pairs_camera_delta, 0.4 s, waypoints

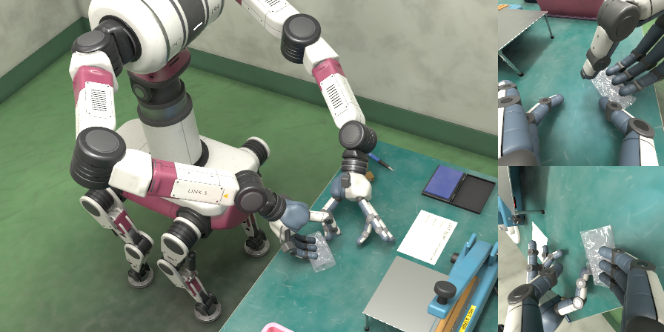R 167 166 1573, 73 48 49, -69 54 49, 55, tips 0 -37 145, 23 35 147, 0 36 147, -23 36 147. L 222 162 1600, -15 98 -13, -92 -9 38, 54, tips 0 37 145, 23 -98 133, 0 -35 147, -23 -102 130. Camera 1268, -12 -71 -69

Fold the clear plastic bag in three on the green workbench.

R: position x=+0 y=+0 z=+0 rotation rx=+0.0 ry=+0.1 rz=-0.1 grip=+1 thumb thumb_x=+0 thumb_y=+0 thumb_z=+0 index index_x=+0 index_y=+2 index_z=+0 middle middle_x=+0 middle_y=+0 middle_z=+0 ring ring_x=+0 ring_y=+1 ring_z=+0 | L: position x=+0 y=-14 z=-11 rotation rx=+0.0 ry=+0.0 rz=+0.1 grip=+1 thumb thumb_x=+0 thumb_y=+0 thumb_z=+0 index index_x=+0 index_y=-5 index_z=-5 middle middle_x=+0 middle_y=-1 middle_z=+0 ring ring_x=+0 ring_y=-2 ring_z=-1
